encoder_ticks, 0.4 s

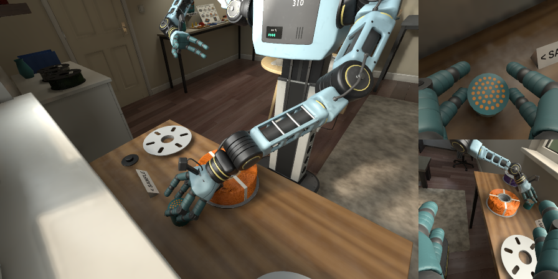R joints 18 130 -51 123 19 67 129, 332 -308 301, 24 93 -29, 96 -17 23, 112, tips 19 -66 131, 19 66 131, -19 66 131, -19 -66 131. L joints 54 9 -49 40 -116 29 -115, 736 51 65, 67 -44 -60, -54 -84 1, 40, tips 18 28 131, 19 -28 131, -19 -32 132, -19 32 132. Torso joints 717. Camera 847 344 478, -52 -61 -60, -71 70 -9
2249,3528,1471,3452,2261,2813,3512,112,19,-66,131,19,66,131,-19,66,131,-19,-66,131,2657,2154,1496,2504,726,2382,743,40,18,28,131,19,-28,131,-19,-32,132,-19,32,132,717

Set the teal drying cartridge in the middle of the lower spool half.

2251,3532,1471,3454,2262,2814,3514,112,19,-66,131,19,66,131,-19,66,131,-19,-66,131,2635,2250,1502,2748,595,2494,942,41,18,29,131,19,-29,131,-19,-22,130,-19,23,130,716
